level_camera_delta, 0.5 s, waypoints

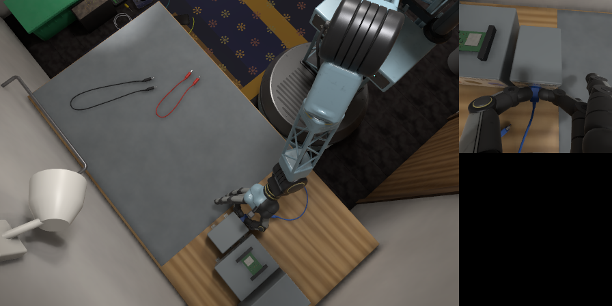R 50 1155 -3, -47 77 -44, -68 1 73, 9, tips 0 -17 159, 30 103 173, 0 15 160, -30 92 177. Camera 1207, 0 98 20, 100 0 0

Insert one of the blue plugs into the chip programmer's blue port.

R501500500500500500507t500496500i500508495m500504500r500509495
